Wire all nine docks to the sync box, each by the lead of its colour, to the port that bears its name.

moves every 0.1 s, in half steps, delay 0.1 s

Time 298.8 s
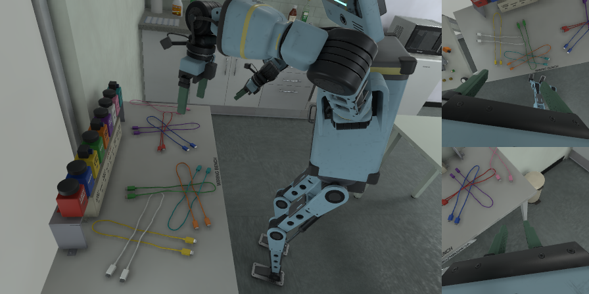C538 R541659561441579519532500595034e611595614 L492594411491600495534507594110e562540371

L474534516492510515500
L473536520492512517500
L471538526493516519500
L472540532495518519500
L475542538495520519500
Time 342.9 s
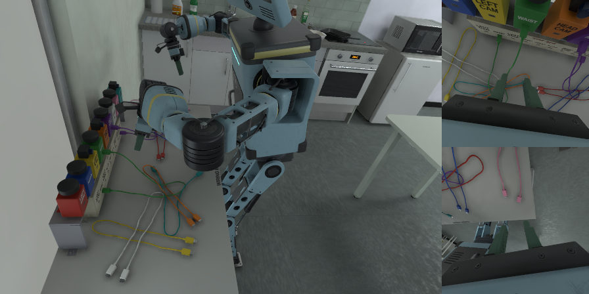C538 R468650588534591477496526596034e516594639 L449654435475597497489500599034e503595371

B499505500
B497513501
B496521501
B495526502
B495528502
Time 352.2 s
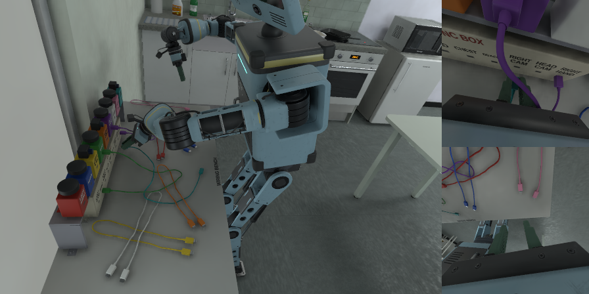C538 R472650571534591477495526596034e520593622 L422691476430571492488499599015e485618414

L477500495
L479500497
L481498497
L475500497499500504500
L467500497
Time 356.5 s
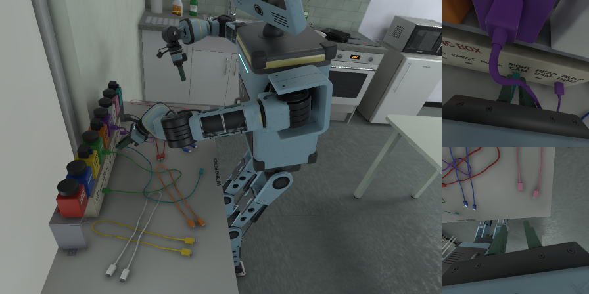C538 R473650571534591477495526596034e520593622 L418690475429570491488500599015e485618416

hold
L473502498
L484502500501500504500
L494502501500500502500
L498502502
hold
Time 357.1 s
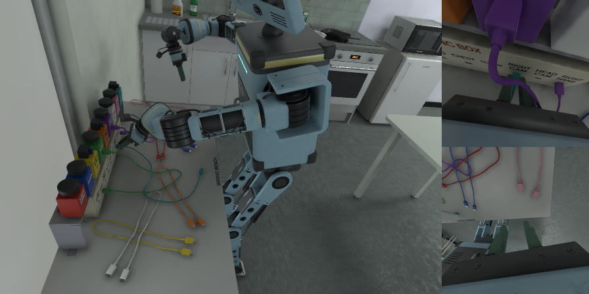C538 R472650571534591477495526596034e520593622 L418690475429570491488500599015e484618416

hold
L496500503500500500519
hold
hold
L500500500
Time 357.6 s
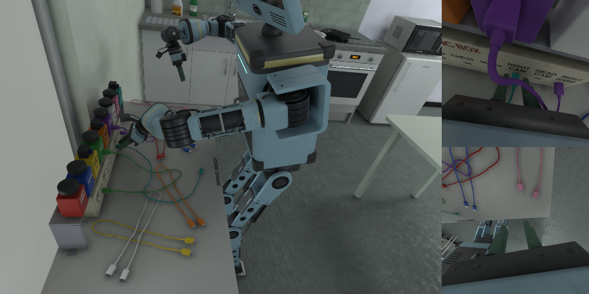C538 R472650571534591477495526596034e520593622 L418690476429570491488500599028e484618416

L504498499
L518486501
L535470505
L556460508501500494500
L572452508502500488500
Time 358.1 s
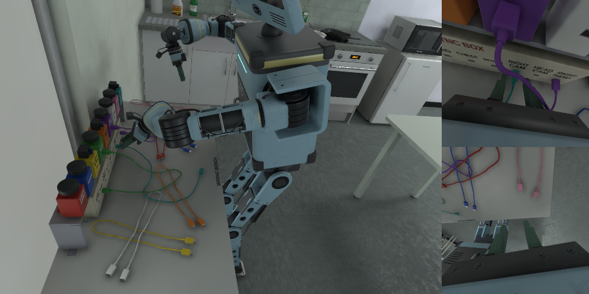C538 R472650571535591477495526596034e520593622 L420688476429570491488500599034e484616414

L578442509502500486500
L572430510500500486500
L549414507501500490500
L523406505
L508420501
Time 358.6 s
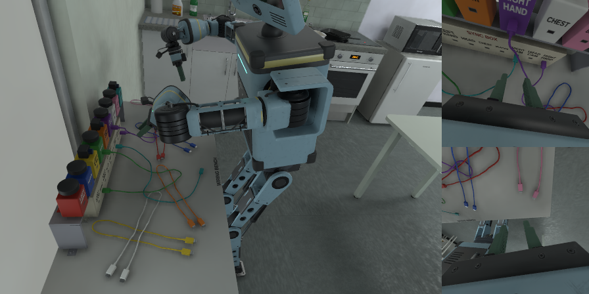C538 R472650571535591477495527596034e520593622 L440669478437577493488500599034e482606407

L502442500e497474494
L500470500
hold
hold
hold
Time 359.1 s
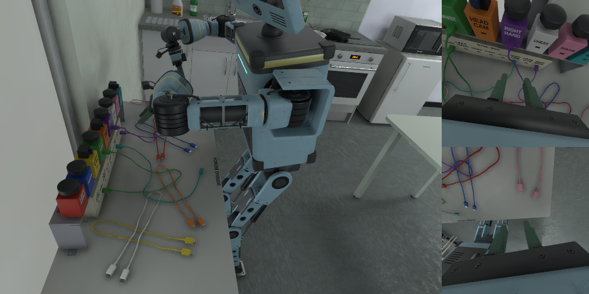C538 R472650571535591477495526596034e520593622 L441656478438578493488500599034e481600406

B500498500
B498494502
B496488504
B494481506
B493475508
B492471509
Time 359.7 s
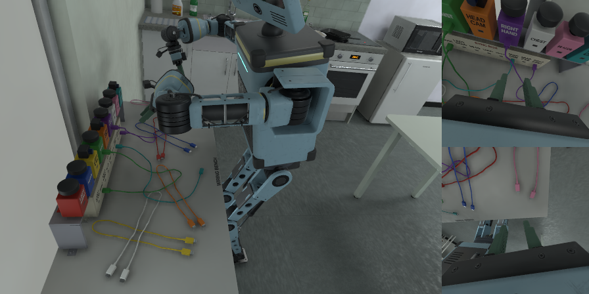C538 R472650575535591477494526596034e519593627 L442656482438578492487500599034e483600410

B491468510
B490466510
B490466510
B490468510
B491470510
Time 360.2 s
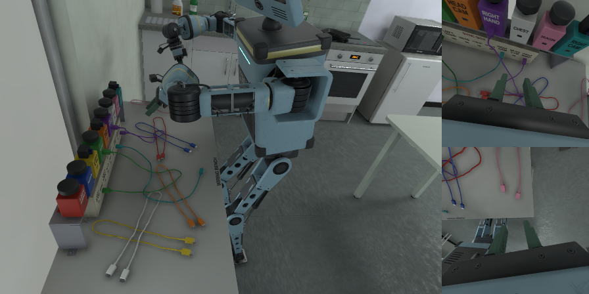C538 R472650590536591479490526596034e516593643 L445656496438578490483500599034e488600426

B492474508
B494478507
B495484505
B497490503
hold
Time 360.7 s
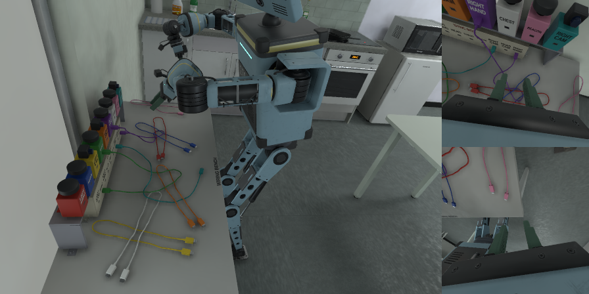C538 R471650601536591479487527596034e514593656 L447656507438578488480500598034e492600437

hold
L499502496500498500500 B500500500
L504512487500484500500
L511526480500468502500
L516536469498454502500
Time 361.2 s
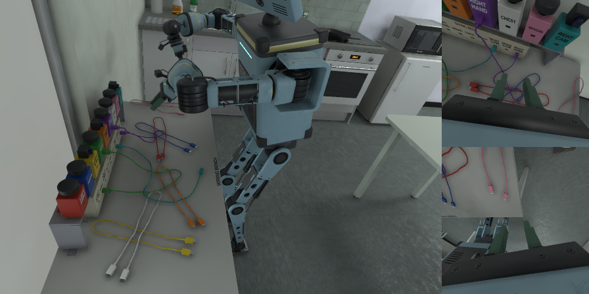C538 R471650602536591480487526596034e514593657 L447657506439578485475500597034e492600439

L519544461498446502500e498526529
L522546458498442502500e495504533
L524546458498442502500e495496533
L523544460498442500500e495494533
L525546460500440500500e495498533
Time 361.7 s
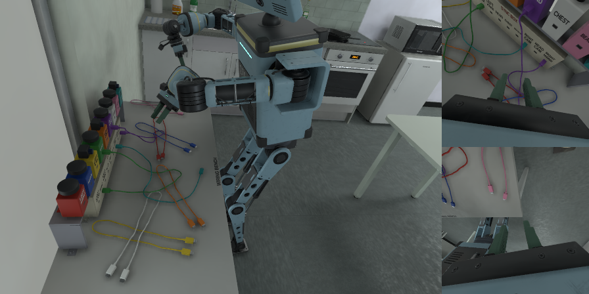C538 R471650602536591480487526596034e514593657 L452668496452576456432500573034e492604447

L525542462498440502500e496500531
L525538462498442500500e500506526
L527536464498442500500e501506522
L526534468498444500500e502516514
L522538473498452500500e505530507
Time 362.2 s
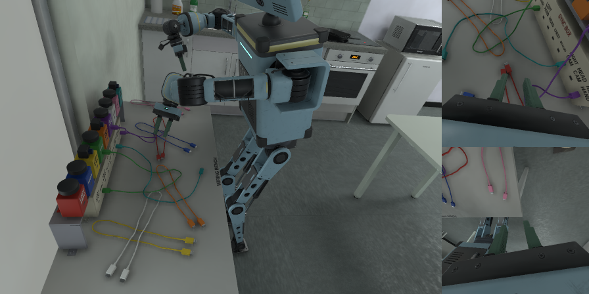C538 R471650602536591480487526596034e514593657 L458679486479575437405500531034e491605455

L517538477500464500500e508534503
L510526486500476500500e506524501
L507516493500486500500
L504510497500494500500
hold
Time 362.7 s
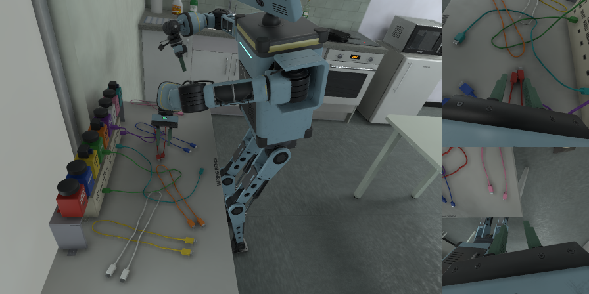C538 R471650602536591480487526596034e514594657 L464688480504574432400500494034e493612456

hold
hold
hold
L500520502498504500487
L500540502498508500500
L500542500
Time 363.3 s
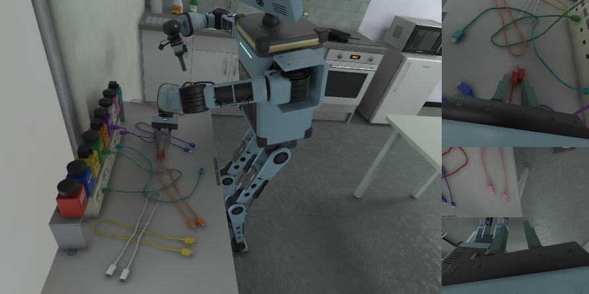C538 R471650602536591480487526596034e514594657 L463690480503573432400500495027e493613456

L499532494
L500522486500502500500
L501510480
L500502484500500500500
hold
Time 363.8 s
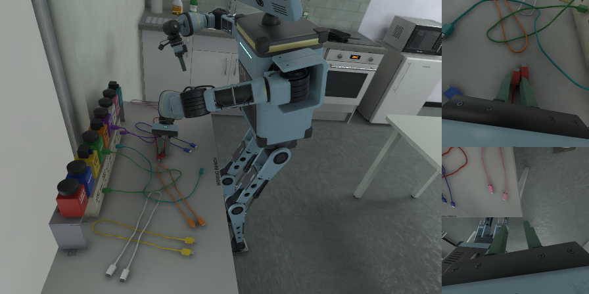C538 R471650602536591480487526596034e514594657 L464698477501573431400500498021e494617457

hold
L500500500500500500479
hold
hold
hold
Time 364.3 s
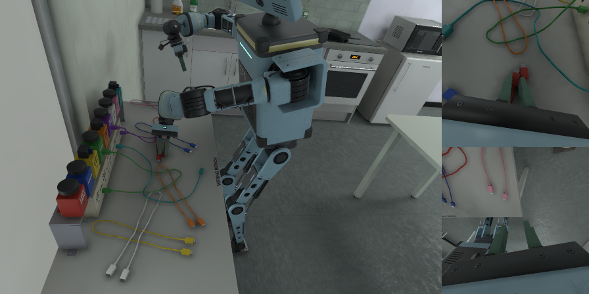C538 R471650602536591480487526596034e514594657 L463698477501573431400500498015e494617456

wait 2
L500474500
L500446500
L497426494500504500500
L496416484500512498500e487430465
L490408469500524498500e490408455
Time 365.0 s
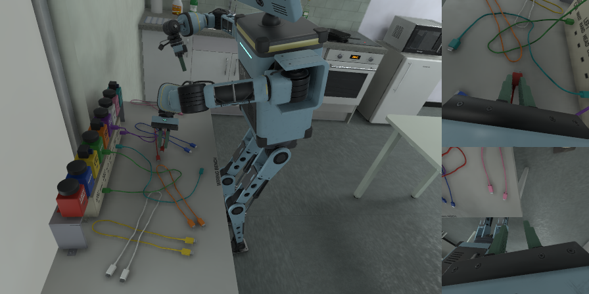C538 R471650602536591480487526596034e514594657 L463685476499573432400500501015e492610452

L481412454500536500500e498408442
L477436441498546500500
L475460435498554500500
L472478433500556500500e526462413
L472488433500556500500
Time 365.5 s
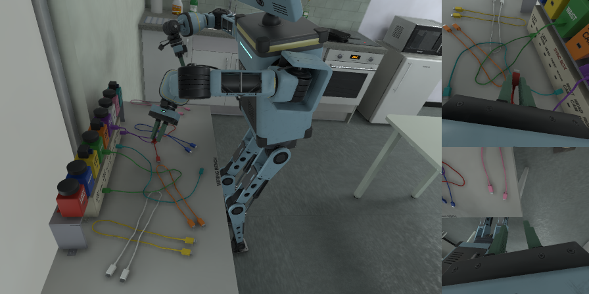C538 R471650602536591480487527596034e514593657 L458668463475573436407500536015e493589435

L476494433500556500500
L479492434500558500500
L485492437500558500500
L489494439500556500500e576496398
L488508441500556500500e590534394
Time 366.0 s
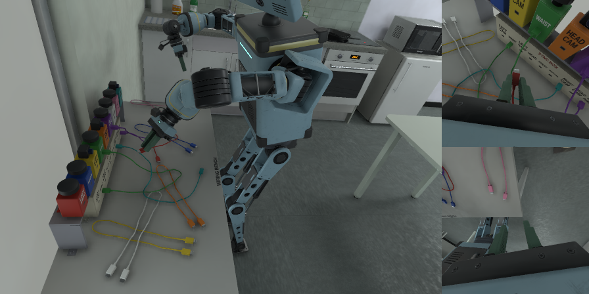C538 R471650602536591480487527596034e514594657 L451665443443573462444500583015e505580410

L484532442500554500500e592558408
L479560449498546502500e574574437
L472582458498534502500e550584465
L461584467500526500500e521574491
L454574474500518500500e495550509
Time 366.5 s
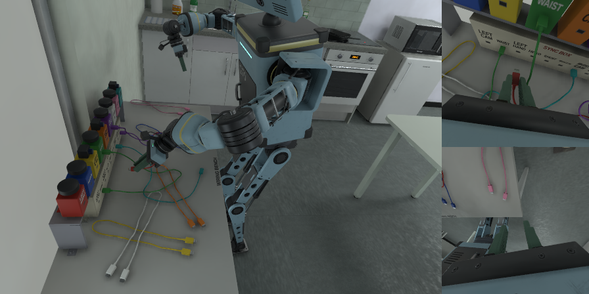C538 R471650602536591480487526596034e514594657 L445680430433573488482500598015e525595389

L449550483500510502500e475528522
L448532491
L457512496
L476504499
L490500499
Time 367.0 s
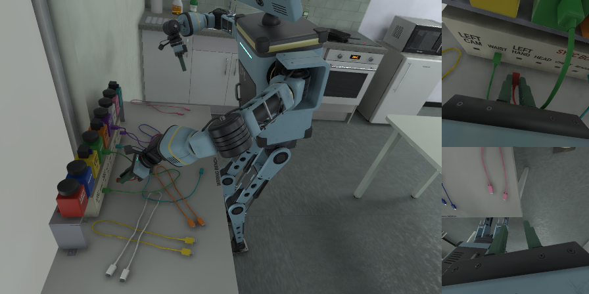C538 R471650602536591480487526596034e514593657 L433689426432573492489500599015e521603394

L496500499
hold
hold
hold
L486502500
L474502500500498498500
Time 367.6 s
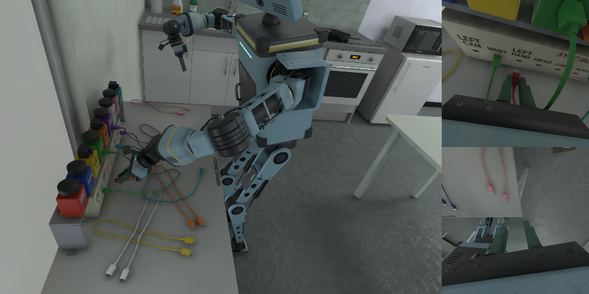C538 R471650602536591480487526596034e514594657 L432689426432572492489500599015e520603394

L471502498
L471502496
L475502497
L479500497
L475500495500500502500
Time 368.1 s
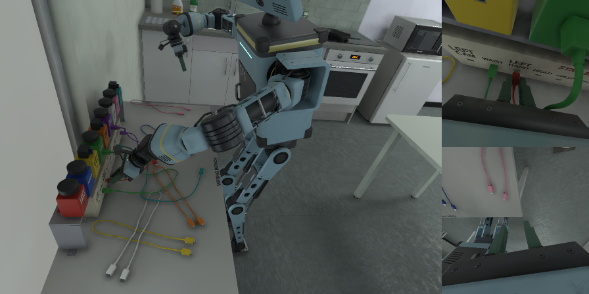C538 R471650602536591480487526596034e514594657 L425690426432573492488500599015e515603399

L469502494501500504500
L473502494
L475500495499500504500
hold
hold
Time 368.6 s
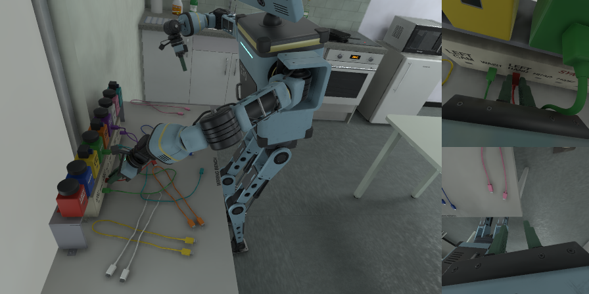C538 R471650602536591480487526596034e514594657 L423690426433573492488500599015e514603400

hold
L473500496
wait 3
L473500496
L486500498
L496498499500500502500
L498498500
hold
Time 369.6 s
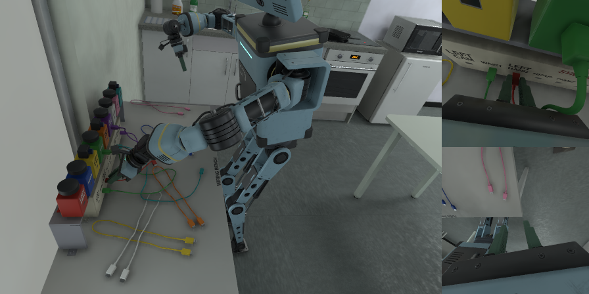C538 R471650602536591480487526596034e514594657 L423690426433574492488500599015e514603400

hold
hold
L498498500500500502519
hold
hold
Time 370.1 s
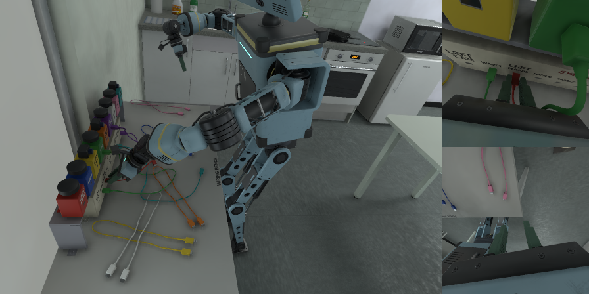C538 R471650602536591480487526596034e514594657 L423690426432573492488500599023e514603400

hold
L502498500
L516486502
L535470505
L556460508501500494500
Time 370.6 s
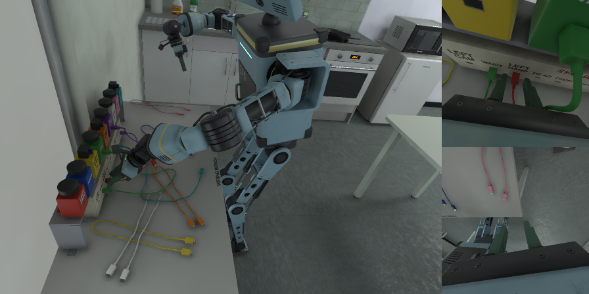C538 R471650602536591480487526596034e514594657 L424689426432573492488500599034e516602398

L572456510500498488500
L581448515502494486500e534446469
L581444519504486485500e531448475
L564438525503468490500
L545440530501452494500
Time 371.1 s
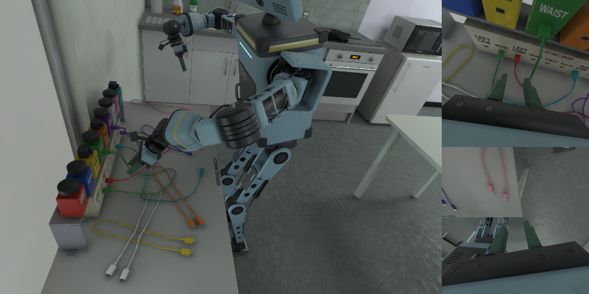C538 R471650602536591480487526596034e514593657 L443675429439579490483500599034e525591389

L525458533499446496500
L513478533500442498500
L509496533500442500500
L507502533500442500500
L509506533500442500500e440514563
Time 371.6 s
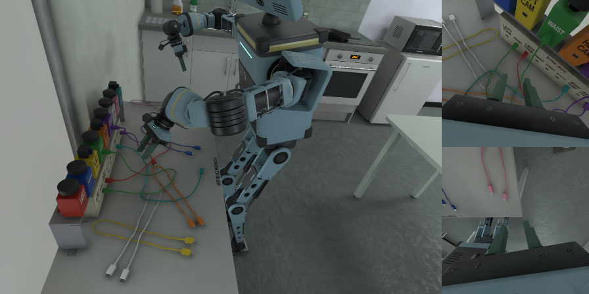C538 R471650602536591480487526596034e514593657 L451665437453580463438500578034e515589398

L509506533500442500500e447516564
L511508533500442500500
L515508534498444500500
L523514537500444500500
L526514539500442500500e472520557
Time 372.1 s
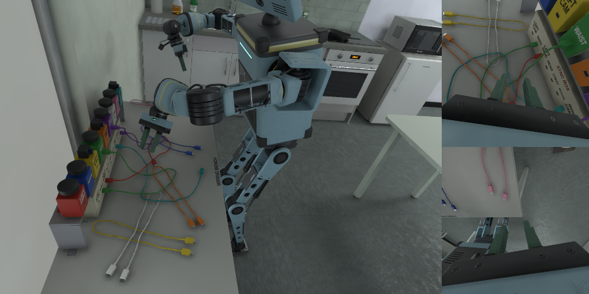C538 R471650602536591480487526596034e514594657 L454667446480580443406500534034e501595415

L528520538500442498500e471500563
L526528541500444500500e475502562
L509550537500446500500e480532561
L492568531500448500500
L483568525500458500500
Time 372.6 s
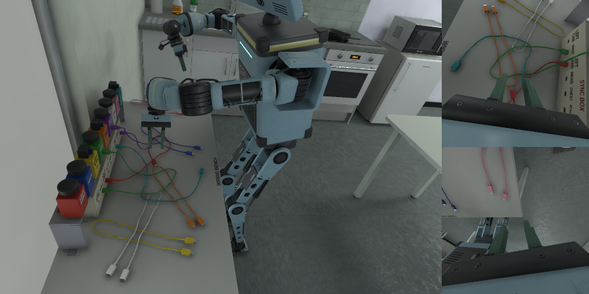C538 R471650602536591480487526596034e514593657 L460675457512579440402500480034e494600432

L480554517500472502500
L485538510500482502500
L491524505500490500500
L494510503500496500500
hold
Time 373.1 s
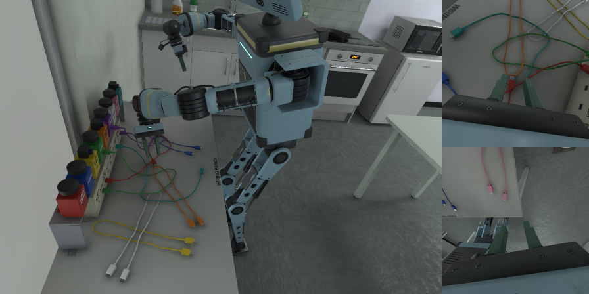C538 R471650602536591480487526596034e514593657 L457688462528579445411500455034e493611445

L498500500
hold
hold
L510514488500496500490
L521530479498492498500
L519536479498492498500
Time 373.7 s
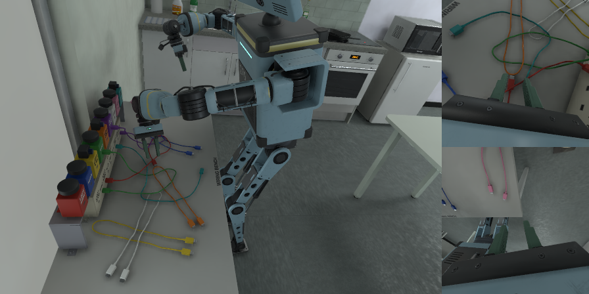C538 R471650602536591480487526596034e514593657 L457690461528579446411500454026e494612445

L510534488
L502526500500498500500
L495520509
L488510518
L487504524
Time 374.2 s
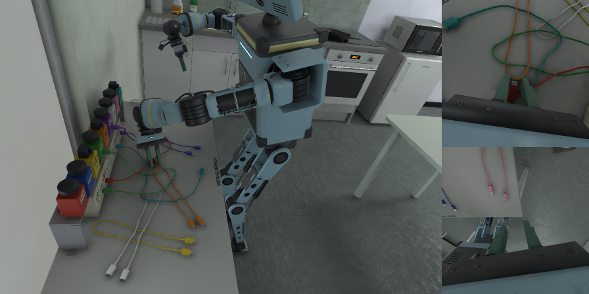C538 R471650602536591480487526596034e514593657 L459698459531578446413500450024e495617446

L487500524
L487500520500500500500
L492500513
hold
hold
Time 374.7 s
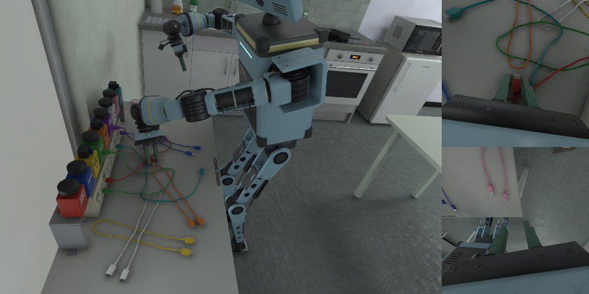C538 R471650602536591480487526596034e514593657 L456698464531578446413500450024e495619454

L498500500500500500476
hold
L500500500
hold
hold
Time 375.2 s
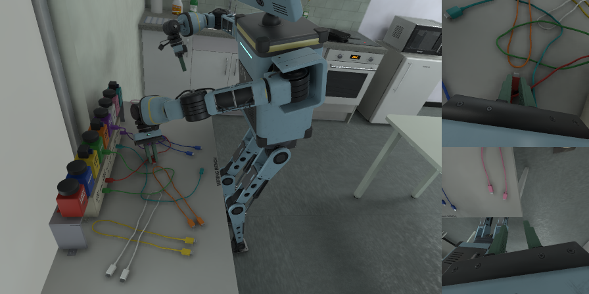C538 R471650602536591480487526596034e514593657 L456698464531578446413500450015e495619455

hold
L500500500500500500510
L500500500500500500506
hold
hold
L498500502
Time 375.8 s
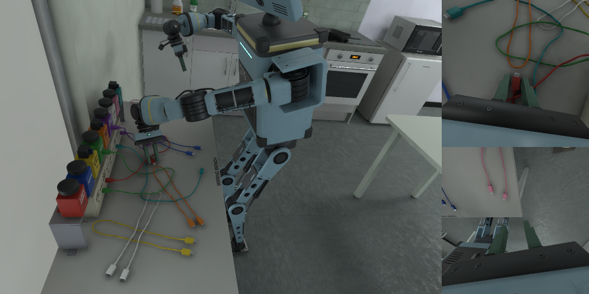C538 R471650602536591480487526596034e514593657 L456698464531578446413500450025e495619455

L495500509
L495500511
L497500507500500500479
hold
hold
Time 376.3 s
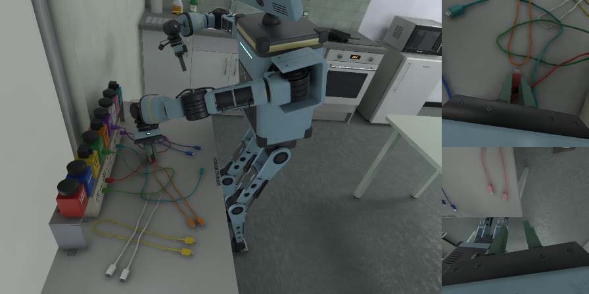C538 R471650602536591480487526596034e514593657 L455698466532578446413501450015e495619457

hold
hold
L510482484
L520462467
L526446454500504500500
L529438451500510500500
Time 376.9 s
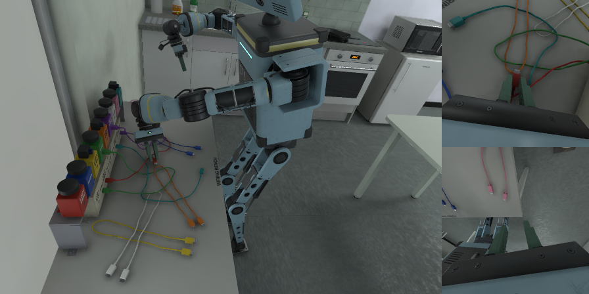C538 R471650602536591480487527596034e514593657 L457694462531578446413500450015e494616449

L531426447500520500500
L529420445500532498500
L521422436500542498500
L508430426498548498500
L489450421498552498500
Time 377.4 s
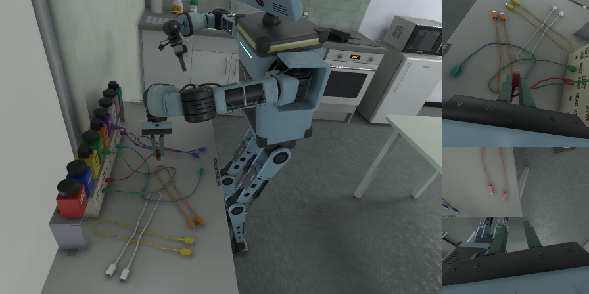C538 R471650602536591480487527596034e514593657 L464673445514578440402500478015e497599423

L474470417500556500500
L472484415500556500500
L476490419500556500500
L481496422498556500500
L487502421498556500500
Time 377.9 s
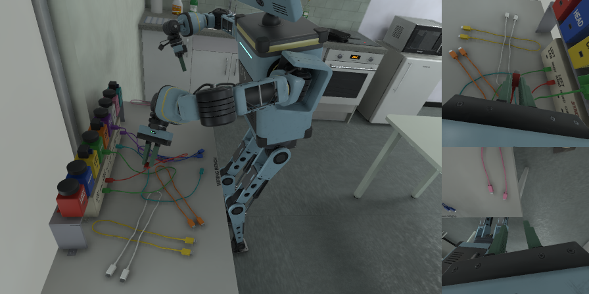C538 R471650602536591480487527596034e514593657 L458666422482578441405500530015e509588404

L493508422500556500500
L496508426500558502500
L498504428500558502500e602512435
L498496428500556500500e611522440
L497488426500556500500e606514453
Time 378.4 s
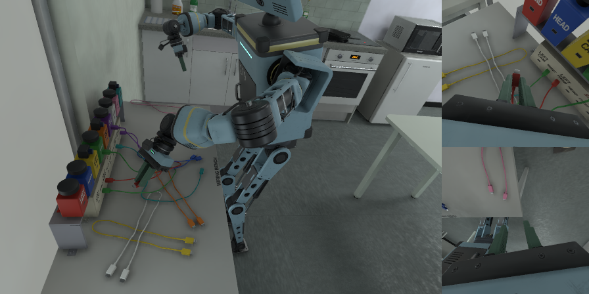C538 R471650602536591480487527596034e514593657 L456668402453578459434500575015e532586385

L496482426498556500500e598510464
L490478433498552502500
L488480441500546500500
L472478447500540500500
L451482454498530502500e482498505
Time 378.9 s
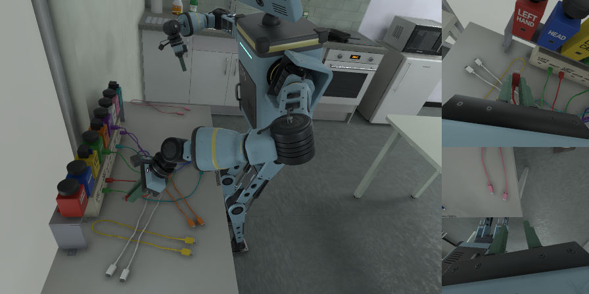C538 R471650602536591480487526596034e514594657 L453663383440579485476500597015e555588376

L439488466498520502500e457504510
L439496480498510500500
L448498491
L465498497
L484500498
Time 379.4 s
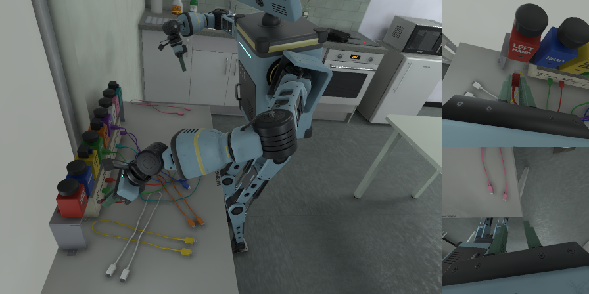C538 R471650602536591480487526596034e514594657 L439661377438578493489500599015e545588379

L494500499
hold
hold
L500502500
hold
hold
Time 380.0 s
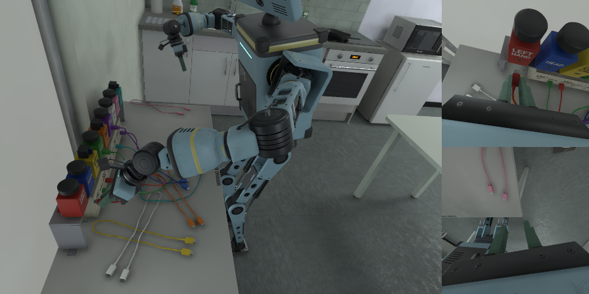C538 R471650602536591480487526596034e514594657 L437661377438578493489500599015e542588380

hold
L488502500500500498500
L475504497501500496500
L471504498
L471502496
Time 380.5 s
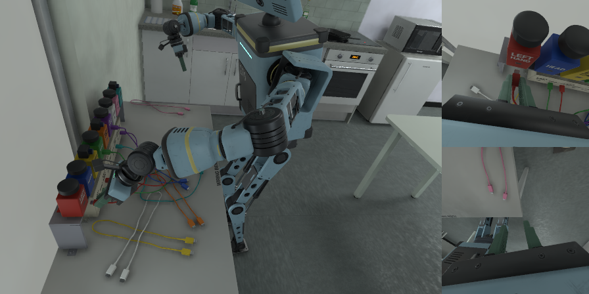C538 R471650602536591480487526596034e514594657 L433662377440579493489500599015e539588381

L475502495
L477500497
L477500497498500502500
L473500496499500504500
L475500495
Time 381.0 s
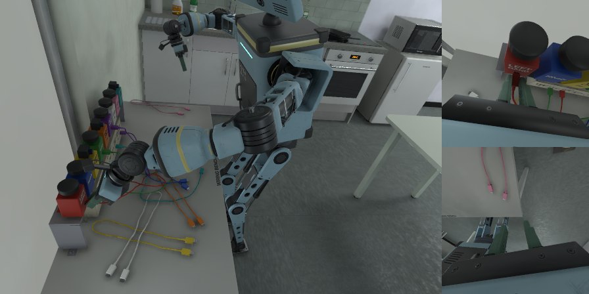C538 R471650602536591480487526596034e514594657 L428662376440579493489500599015e533590384

L479500495499500504500
L477500495
hold
hold
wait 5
L488500498499500504500
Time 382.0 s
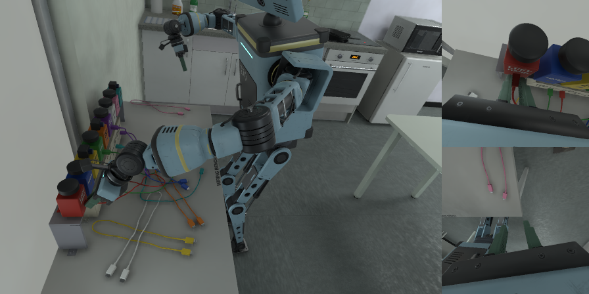C538 R471650602536591480487527596034e514594657 L428662376441580493489500599015e532590385

L498500500
L500500500
L500500500500500502500
hold
hold
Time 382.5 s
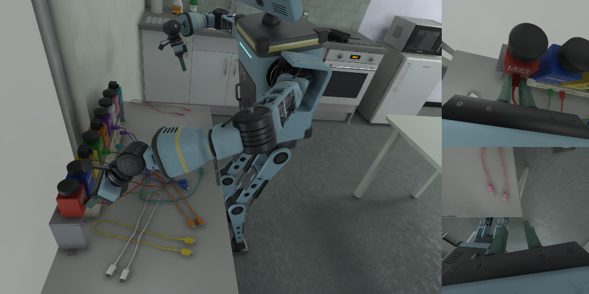C538 R471650602536591480487526596034e514594657 L428662376440579493489500599015e533590384

L488500498500500502500
L477502497501500504500
L473502496499500508500
L471504494497500510500
L471502492498500502500
